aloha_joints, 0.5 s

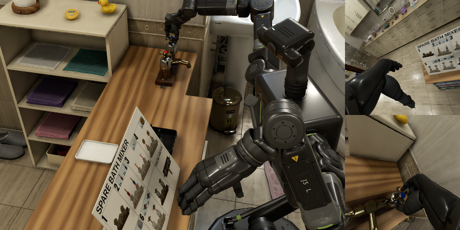R joints 49 118 -55 88 83 -54 50, 293 -750 948, 0 0 -100, 45 -89 0, 22, tips 15 21 124, 15 72 126, 7 44 65, -10 41 58, -22 41 53. L joints 129 65 -60 93 89 -115 27, 406 393 1215, 0 0 -100, -100 0 0, 96, tips 15 12 123, 21 -106 124, 4 -106 125, -13 -107 122, -28 -104 102. Torso joints 195. Base. Camera 579 870 1838, -14 -76 -64, -99 16 2
[2.258, 1.143, -1.039, 1.625, 1.550, -2.009, 0.467, 1.00, 0.015, 0.012, 0.123, 0.021, -0.106, 0.124, 0.004, -0.106, 0.125, -0.013, -0.107, 0.122, -0.028, -0.104, 0.102, 0.864, 2.060, -0.952, 1.540, 1.453, -0.949, 0.869, 0.23, 0.015, 0.021, 0.124, 0.015, 0.072, 0.126, 0.007, 0.044, 0.065, -0.010, 0.041, 0.058, -0.022, 0.041, 0.053, 0.195, 0.000, 0.000, 0.000]

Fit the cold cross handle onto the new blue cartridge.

[2.258, 1.143, -1.039, 1.625, 1.550, -2.009, 0.467, 1.00, 0.015, 0.012, 0.123, 0.021, -0.106, 0.124, 0.004, -0.106, 0.125, -0.013, -0.107, 0.122, -0.028, -0.104, 0.102, 0.864, 2.060, -0.952, 1.539, 1.453, -0.949, 0.869, 0.55, 0.015, 0.000, 0.124, 0.015, 0.093, 0.126, 0.007, 0.044, 0.074, -0.010, 0.040, 0.065, -0.022, 0.040, 0.058, 0.195, 0.000, 0.000, 0.000]
